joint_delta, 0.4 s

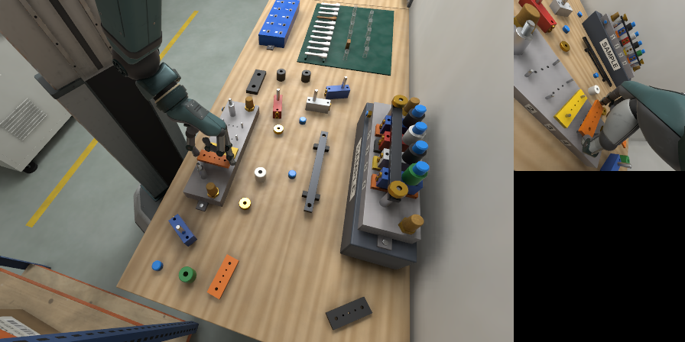R joints -5 80 131 -72 -27, 377 28 66, 15 -26 -95, 89 45 2, 48, tips 15 7 121, 15 96 126, 6 43 70. Torso joints 884. Base. Camera 679 -115 524, -37 34 -86, 73 68 -5

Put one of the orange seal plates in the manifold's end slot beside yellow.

R501521490478485497t500502500i500500500m500500501 B500500500
